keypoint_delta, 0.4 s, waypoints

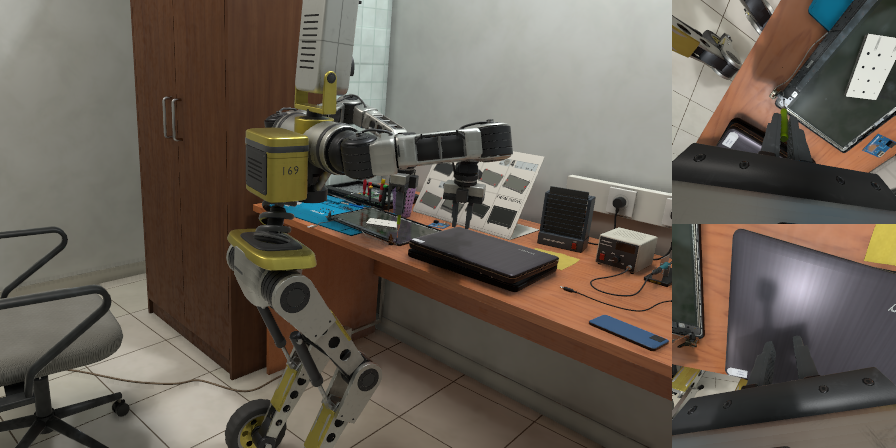R 384 463 1588, 2 100 5, 93 0 -37, 26. L 215 457 1689, -2 100 2, 39 -1 92, 10. Base. Camera 1320, 1 29 96, 100 -4 0

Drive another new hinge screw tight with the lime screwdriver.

R500500500 L500500500477500488522500509 B500500500
